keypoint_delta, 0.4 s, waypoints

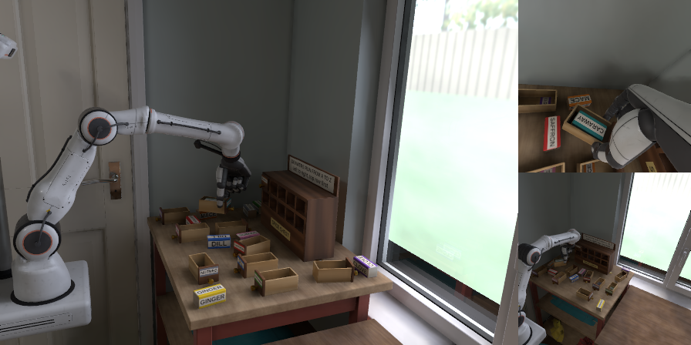R -118 493 1495, -15 98 -9, 22 12 97, 29, tips 21 32 176, 22 102 178, 9 64 89, -14 61 79, -31 59 72. Base. Camera 600, 1 25 97, 100 -3 0

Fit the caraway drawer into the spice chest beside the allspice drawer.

R500484470486503538506499495t503526494i503473494m500499501r500500499l501500500
